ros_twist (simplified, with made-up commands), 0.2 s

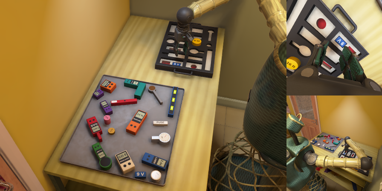R 605 -325 907, 0 -1 -100, 82 57 -1, 45. Base. Camera 326 936 1899, 26 -63 -73, -93 -38 0

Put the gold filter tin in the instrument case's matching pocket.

twist: {linear: {x: 0.059, y: 0.231, z: 0.001}, angular: {x: 0.03, y: -0.01, z: -0.16}}
gripper: {position: 0.045}
cmd_vel: {linear: {x: 0.000, y: 0.000}, angular: {z: 0.00}}
